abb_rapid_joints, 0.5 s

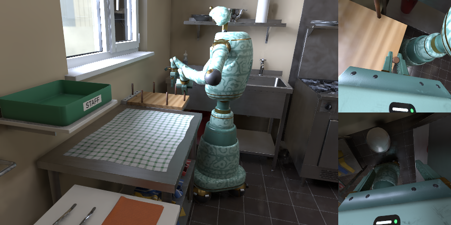R joints 29 -14 14 95 94 155 98, 465 -242 900, 0 0 -100, 0 -100 0, 110. L joints -3 68 -20 137 96 -71 -17, 277 202 954, 7 -57 -82, -99 -15 2, 13. Torso joints 395. Base. Camera -38 1885 1413, 23 -91 -34, -97 -26 3
T_ROB_R: MoveAbsJ [29.3,-13.9,14.2,94.9,94.0,154.6,97.7], vmax, fine, tool0;
T_ROB_R: g_MoveTo 110.0;
T_ROB_L: MoveAbsJ [-2.9,67.5,-19.7,137.4,95.7,-71.0,-17.3], vmax, fine, tool0;
T_ROB_L: g_MoveTo 12.8;
Set_torso [395.2];
Set_base [0.0,0.0,0.0];

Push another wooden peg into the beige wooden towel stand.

T_ROB_R: MoveAbsJ [29.4,-13.9,14.2,94.7,94.0,154.5,97.9], vmax, fine, tool0;
T_ROB_L: MoveAbsJ [-3.5,66.3,-20.5,135.8,94.5,-70.5,-19.1], vmax, fine, tool0;
T_ROB_L: g_MoveTo 0.0;
Set_base [0.2,0.0,0.0];
